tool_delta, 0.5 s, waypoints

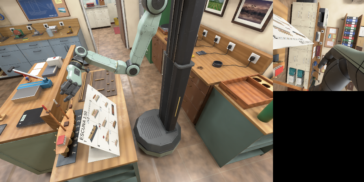R -421 447 472, -64 53 -56, 63 -7 -78, 38, tips 19 17 149, 20 95 150, 8 52 89, -13 48 80. Base. Camera 796, -5 68 73, 100 7 0

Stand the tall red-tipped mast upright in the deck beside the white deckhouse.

R485507457500500500501t500500500i500500500m500500500r500500500
